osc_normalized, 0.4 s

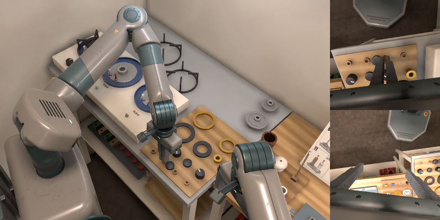R 432 -262 274, 0 0 -100, 0 100 0, 128. L 411 101 40, 0 0 -100, -28 96 0, 6. Base. Camera 108 -522 1135, 28 58 -77, 90 -44 0

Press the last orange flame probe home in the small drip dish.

[0.000, -0.002, 0.000, 0.000, 0.000, 0.000, -1.00, 0.083, 0.392, 0.215, 0.000, 0.000, 0.000, 1.00, 0.000, 0.000, 0.000]
